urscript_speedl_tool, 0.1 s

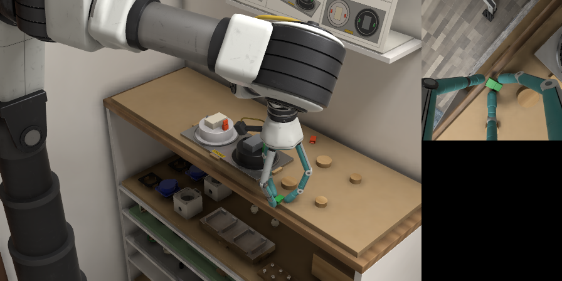R 130 801 998, 0 100 -1, 60 0 80, 24, tips 0 -19 199, 16 9 199, -16 10 199. Base. Camera 1688, -1 55 84, 100 2 0

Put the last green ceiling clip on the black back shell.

speedl(in_tool([0.000, 0.000, 0.000, 0.00, 0.00, 0.00]), a=5)
rq_move(232)
set_thumb([0.000, 0.000, 0.000])
set_index([0.000, 0.000, 0.000])
set_middle([0.000, 0.000, 0.000])
set_base([0.000, 0.000, 0.00])
